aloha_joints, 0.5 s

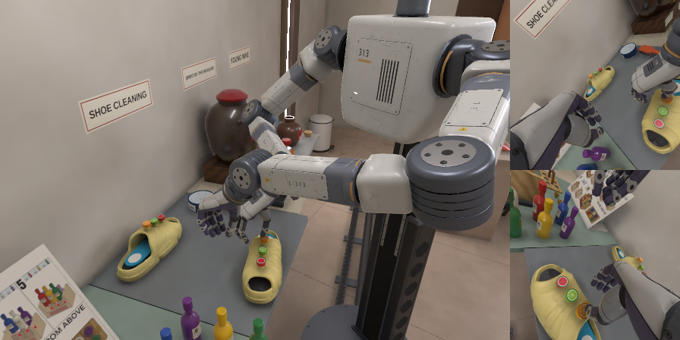R joints 31 38 -80 116 1 -83 90, 403 -112 917, -2 2 -100, 99 -17 -2, 36, tips 12 22 124, 21 73 125, 4 73 126, -13 73 122, -28 75 109. L joints 75 26 -96 92 76 -41 -1, 527 -28 1042, 0 0 -100, -36 93 0, 9, tips 15 -35 125, 21 -59 126, 4 -59 125, -13 -59 122, -28 -61 109. Torso joints 894. Base. Camera 766 564 1522, -43 -78 -45, -88 48 -1
[1.303, 0.453, -1.684, 1.601, 1.329, -0.708, -0.020, 0.09, 0.015, -0.035, 0.125, 0.021, -0.059, 0.126, 0.004, -0.059, 0.125, -0.013, -0.059, 0.122, -0.028, -0.061, 0.109, 0.547, 0.663, -1.399, 2.026, 0.026, -1.447, 1.576, 0.38, 0.012, 0.022, 0.124, 0.021, 0.073, 0.125, 0.004, 0.073, 0.126, -0.013, 0.073, 0.122, -0.028, 0.075, 0.109, 0.894, 0.000, 0.000, 0.000]

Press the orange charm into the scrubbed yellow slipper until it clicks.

[1.305, 0.453, -1.683, 1.600, 1.331, -0.710, -0.021, 0.52, 0.015, -0.014, 0.125, 0.021, -0.080, 0.126, 0.004, -0.079, 0.125, -0.013, -0.080, 0.122, -0.028, -0.081, 0.109, 0.573, 0.681, -1.383, 2.167, 0.041, -1.585, 1.563, 0.77, 0.016, 0.002, 0.125, 0.021, 0.089, 0.125, 0.004, 0.089, 0.126, -0.013, 0.089, 0.122, -0.028, 0.092, 0.108, 0.894, 0.000, 0.000, 0.000]
